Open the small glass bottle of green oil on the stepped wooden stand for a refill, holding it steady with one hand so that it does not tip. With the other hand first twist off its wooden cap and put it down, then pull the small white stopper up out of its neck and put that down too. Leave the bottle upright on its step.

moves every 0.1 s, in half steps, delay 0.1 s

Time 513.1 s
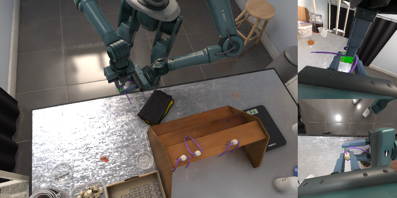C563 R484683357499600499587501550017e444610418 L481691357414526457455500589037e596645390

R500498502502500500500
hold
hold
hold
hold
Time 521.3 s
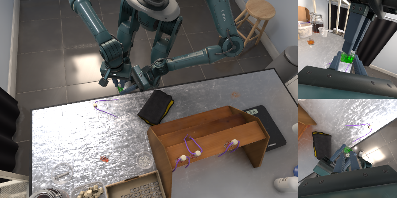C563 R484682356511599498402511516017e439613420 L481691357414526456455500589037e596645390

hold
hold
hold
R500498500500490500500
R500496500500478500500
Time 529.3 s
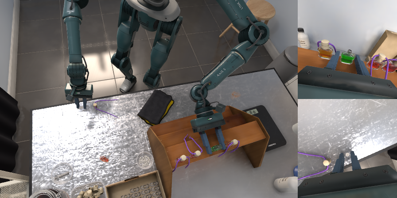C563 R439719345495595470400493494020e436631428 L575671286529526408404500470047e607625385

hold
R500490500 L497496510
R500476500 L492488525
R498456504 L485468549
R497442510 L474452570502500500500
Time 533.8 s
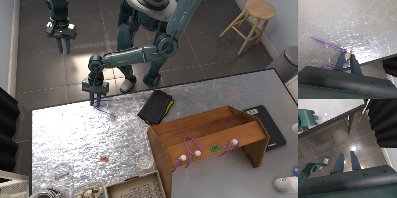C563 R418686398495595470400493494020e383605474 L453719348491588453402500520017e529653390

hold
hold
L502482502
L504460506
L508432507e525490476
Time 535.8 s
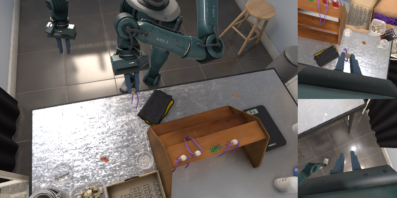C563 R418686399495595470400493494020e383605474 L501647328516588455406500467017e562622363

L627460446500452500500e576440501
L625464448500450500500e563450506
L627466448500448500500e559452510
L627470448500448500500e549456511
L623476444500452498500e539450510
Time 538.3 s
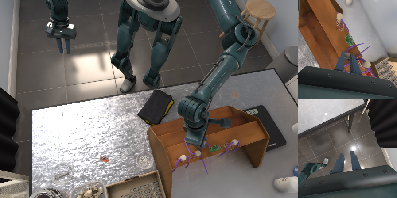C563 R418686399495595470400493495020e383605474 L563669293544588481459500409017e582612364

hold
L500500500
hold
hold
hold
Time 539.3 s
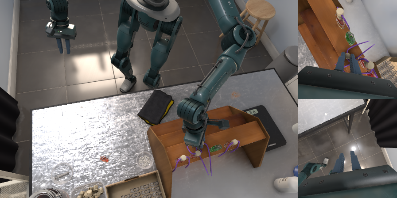C563 R418686398495595470400493494020e383605474 L563672293544588481459500409017e582613364

L500500500
hold
hold
hold
hold
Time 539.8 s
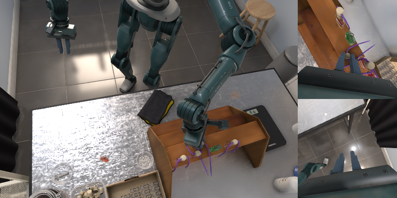C563 R418686398495595470400493494020e383605474 L563673293544588481459500409017e582614364

hold
L500500500500500500510
L500500500500500500508
hold
hold
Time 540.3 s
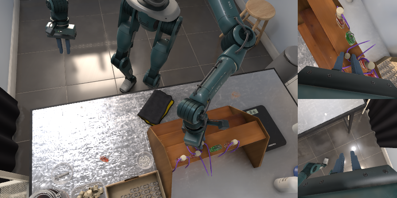C563 R418686399495595470400493494020e383605474 L563673293544588481459500409027e582614364

hold
L498492500
L496480502
L492460506500502498500
L489444513498504498500
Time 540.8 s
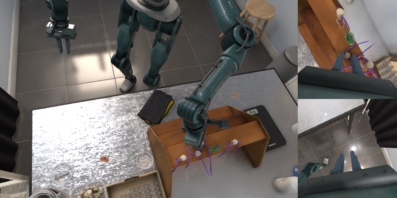C563 R418686398495595470400493494020e383605474 L562671293544588481459500409025e582613364

L484444531496510492500
L483456551491516485500
L482472561489520481500
L482484565489522479500
L482490565489522479500
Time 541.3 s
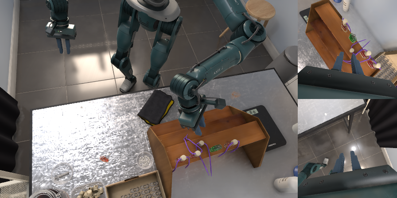C563 R418686399495595470400493494020e383605474 L558659301548583472451499413025e589610367

L482492563489522481500
L485492551491516485500
L488496535493512488500
L495498518498506492500
hold
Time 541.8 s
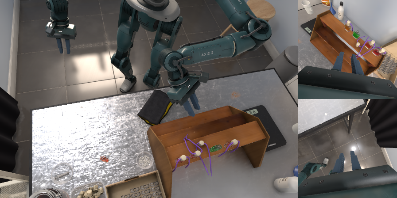C563 R418686399495595470400493494020e383605474 L553656317553571453435499424025e594610369

hold
hold
hold
hold
hold
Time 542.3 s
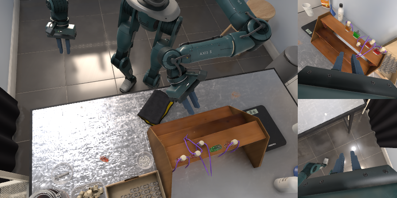C563 R418686399495595470400493494020e383605474 L553656318554570453434501425025e594610369

hold
hold
hold
hold
hold
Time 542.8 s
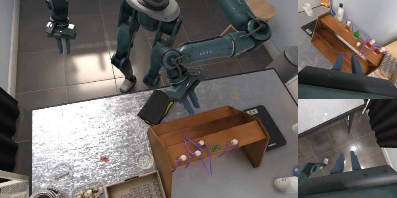C563 R418686399495595470400493494020e383605474 L553656318554570453434501425025e594610369

hold
hold
hold
hold
hold
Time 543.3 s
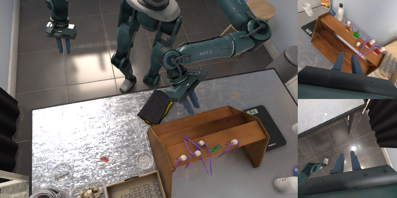C563 R418686399495595470400493494020e383605474 L553656318554570453434501425025e594610369

done
